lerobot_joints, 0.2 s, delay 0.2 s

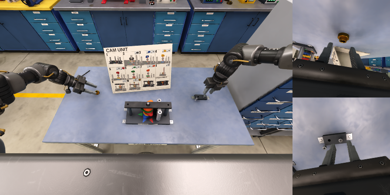R joints 94 42 -126 84 -57 6 -52, 549 -403 920, 0 0 -100, 9 -100 0, 31. L joints 70 47 -102 57 -41 44 29, 588 359 894, 10 -70 -71, 99 15 0, 47. Torso joints 840. Base. Head 0 57. Camera 120 0 1523, 54 0 -84, 0 -100 0
{"right_j1.pos": 94.1, "right_j2.pos": 41.9, "right_j3.pos": -126.3, "right_j4.pos": 83.5, "right_j5.pos": -56.8, "right_j6.pos": 6.4, "right_j7.pos": -52.4, "right_grip.pos": 29, "left_j1.pos": 70.4, "left_j2.pos": 46.7, "left_j3.pos": -101.6, "left_j4.pos": 56.8, "left_j5.pos": -40.9, "left_j6.pos": 43.6, "left_j7.pos": 29.2, "left_grip.pos": 43, "t1.pos": 840.5, "forward.pos": 0.0, "left.pos": 0.0, "turn_left.pos": 0.0, "pan.pos": 0.1, "tilt.pos": 57.3}

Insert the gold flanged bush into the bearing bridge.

{"right_j1.pos": 94.0, "right_j2.pos": 41.9, "right_j3.pos": -126.3, "right_j4.pos": 83.4, "right_j5.pos": -56.8, "right_j6.pos": 6.5, "right_j7.pos": -52.4, "right_grip.pos": 29, "left_j1.pos": 69.8, "left_j2.pos": 45.9, "left_j3.pos": -101.7, "left_j4.pos": 55.6, "left_j5.pos": -40.4, "left_j6.pos": 43.9, "left_j7.pos": 28.9, "left_grip.pos": 43, "t1.pos": 840.4, "forward.pos": -0.1, "left.pos": 0.0, "turn_left.pos": 0.0, "pan.pos": 0.2, "tilt.pos": 57.3}
